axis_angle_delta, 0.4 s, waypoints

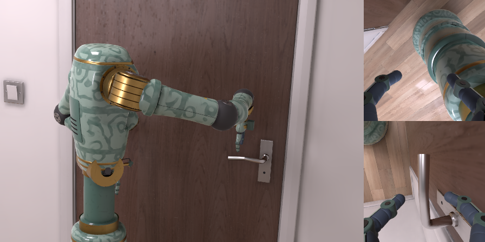R 485 -10 1068, 12 21 -97, 69 68 23, 37, tips 0 -24 97, 0 24 97. L 98 134 915, 0 0 -100, 0 -100 0, 43, tips 0 27 97, 0 -27 97. Camera -564 -1632 1644, 44 86 -25, 89 -45 4

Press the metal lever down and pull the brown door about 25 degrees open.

right position: 0.7 1.6 -6.6; rotation: 0.02 -0.22 0.98 0.5; gripper: 1.2; thumb: 0.0 1.2 0.0; index: 0.0 -1.2 0.0
left position: 0.0 0.0 0.0; rotation: 0.98 0.02 0.21 0.1; gripper: 4.3; thumb: 0.0 0.1 0.0; index: 0.0 0.0 0.0
